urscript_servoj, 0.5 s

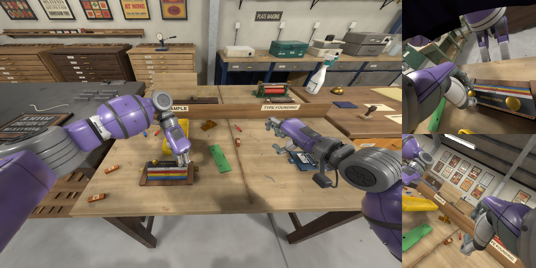R joints 14 48 10 132 51 -41 5, 479 -230 1053, 56 25 -79, 72 32 62, 28, tips 16 17 107, 16 76 108, 6 43 74, -10 40 66. L joints 93 28 -76 73 110 -94 -95, 466 82 945, 0 1 -100, 76 65 0, 20, tips 17 -27 125, 24 -61 125, 6 -62 125, -10 -43 56. Torso joints 469. Base. Head 0 42. Camera 152 0 1364, 74 0 -67, 0 -100 0
servoj([0.2380, 0.8426, 0.1692, 2.3089, 0.8894, -0.7143, 0.0959]) # right
rq_move(181) # right
set_thumb([0.016, 0.017, 0.107]) # right
set_index([0.016, 0.076, 0.108]) # right
set_middle([0.006, 0.043, 0.074]) # right
set_ring([-0.010, 0.040, 0.066]) # right
servoj([1.6202, 0.4899, -1.3347, 1.2812, 1.9145, -1.6387, -1.6580]) # left
rq_move(202) # left
set_thumb([0.017, -0.027, 0.125]) # left
set_index([0.024, -0.061, 0.125]) # left
set_middle([0.006, -0.062, 0.125]) # left
set_ring([-0.010, -0.043, 0.056]) # left
set_torso([0.469])
set_base([0.000, 0.000, 0.0000])
set_head([-0.0015, 0.7316])

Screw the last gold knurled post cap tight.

servoj([0.2378, 0.8422, 0.1685, 2.3080, 0.8887, -0.7140, 0.0954]) # right
rq_move(180) # right
set_index([0.016, 0.077, 0.108]) # right
set_ring([-0.010, 0.040, 0.065]) # right
servoj([1.5229, 0.8094, -1.3113, 1.7803, 1.6042, -1.0275, -0.5664]) # left
rq_move(175) # left
set_thumb([0.016, -0.023, 0.124]) # left
set_index([0.024, -0.069, 0.126]) # left
set_middle([0.006, -0.069, 0.126]) # left
set_ring([-0.010, -0.041, 0.062]) # left
set_base([0.000, 0.000, 0.0004])
